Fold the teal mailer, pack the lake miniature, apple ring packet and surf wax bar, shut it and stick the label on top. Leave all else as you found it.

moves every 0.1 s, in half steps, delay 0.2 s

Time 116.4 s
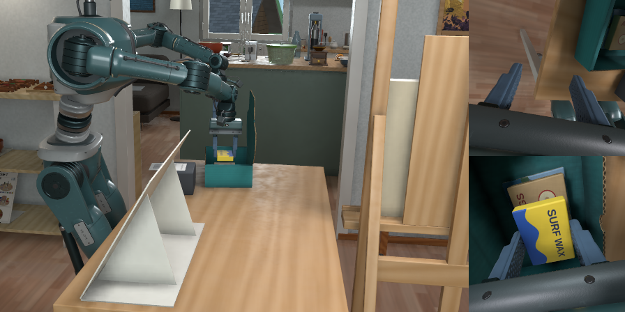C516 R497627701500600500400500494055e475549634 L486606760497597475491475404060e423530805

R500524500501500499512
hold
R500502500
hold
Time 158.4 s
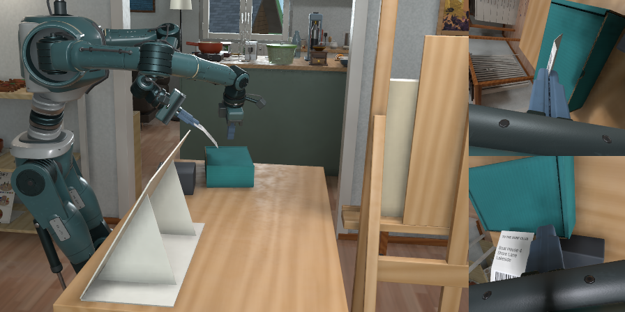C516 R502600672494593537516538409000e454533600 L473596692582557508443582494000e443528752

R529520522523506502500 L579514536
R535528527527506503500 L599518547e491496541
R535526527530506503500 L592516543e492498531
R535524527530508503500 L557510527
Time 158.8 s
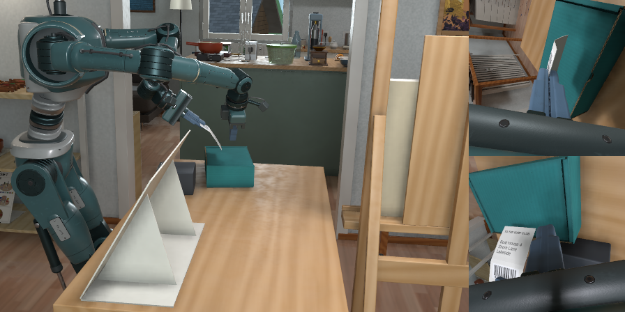C516 R506602675493588546513547413000e454539602 L484598697581557508443582494000e442528758

R533524526527508503500
R522516518517504502500
hold
hold
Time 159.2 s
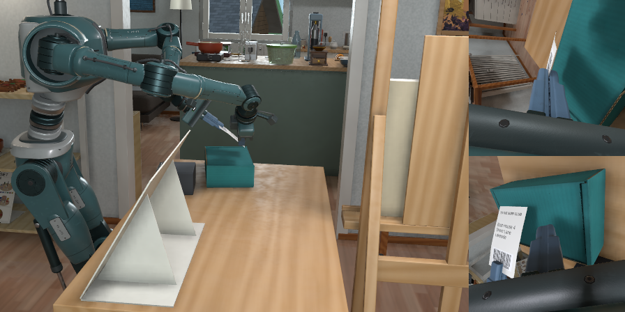C516 R512606680493578562508562422000e454547606 L494600701581557508443582495000e441528760

hold
L500500500
hold
L500514500
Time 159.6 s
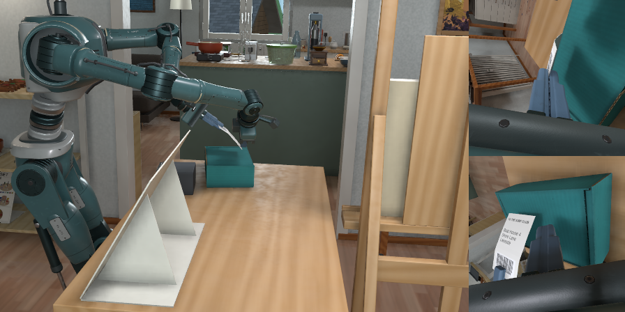C516 R513607681493577564508564424000e454548607 L493600701582557508443582494000e441528760

L499542501
L496560502500502500500
L493560502
R499506518 L489552500500502500500e501532493
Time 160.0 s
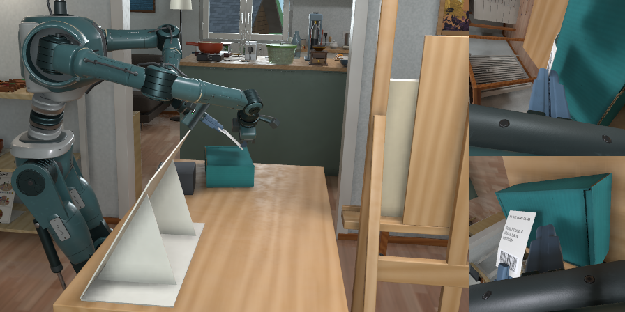C516 R513607681493577564508564424000e454548607 L493605702581557508443582495000e442533759

R494518553500502500500 L486548500e501528490
R491528579 L487540499e501526487
R490532587500502500500 L487536499
R492532578 L493528499
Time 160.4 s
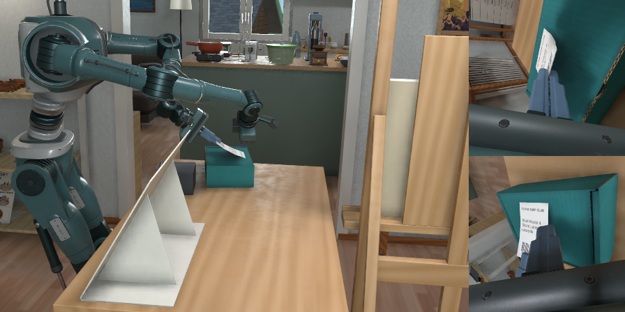C516 R512610688494577564507564424000e456550613 L491616702582557507443582495000e442540757

R493532565 L497522500e496526504
R496532543 L500514500
R498534520
R500530503 L500500500
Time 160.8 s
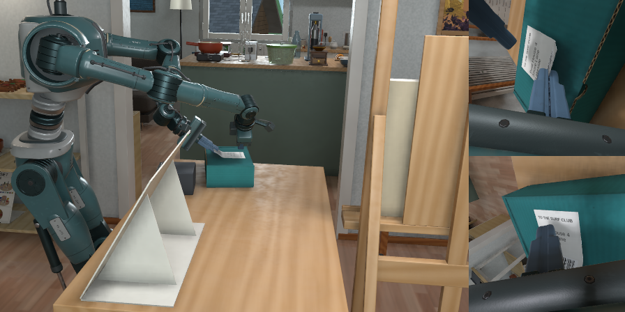C516 R510616703494577564507564424000e456554625 L490621701582557507443582495000e441545757

R500524500
R501514499
hold
hold
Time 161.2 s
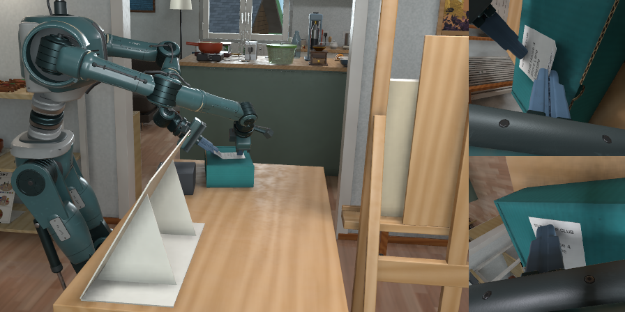C516 R510621704494576564507565424000e455557628 L490622701582557507443582496000e441545757

L500498500500500500510
L500494500500500500518
L503488500
L499488499
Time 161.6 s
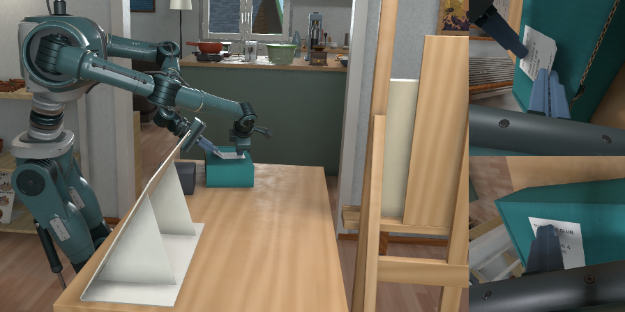C516 R510621704494576565507565424000e455557628 L490621702582557507443582496009e441544757

R500510500 L484492499
L469498498
L450504497
L441512499
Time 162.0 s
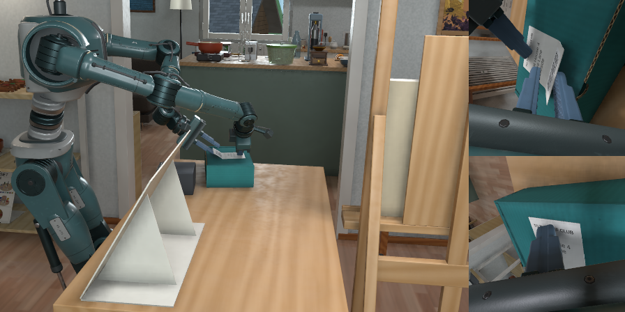C516 R510621704494576565507565424000e455557628 L488619701582557507443582496018e441544758

L446538502
L465558502e487560502
L489552503e487550505
R497510500 L507530504
